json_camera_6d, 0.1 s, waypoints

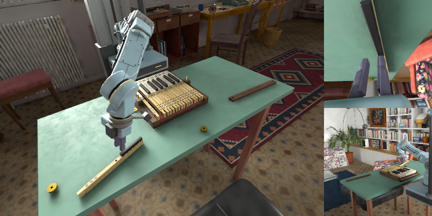R -131 122 539, -10 88 47, 75 38 -54, 16. Base. Camera 479, -8 -77 -63
{"arm": {"position": [-0.131, 0.122, 0.539], "rotation": [0.654, -0.298, 0.695, 0.750, 0.376, -0.544], "gripper": 0.016}, "base": [0.000, 0.000, 0.000]}

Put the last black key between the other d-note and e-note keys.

{"arm": {"position": [-0.121, 0.131, 0.538], "rotation": [0.650, -0.300, 0.698, 0.754, 0.373, -0.541], "gripper": 0.016}, "base": [0.000, 0.000, 0.000]}
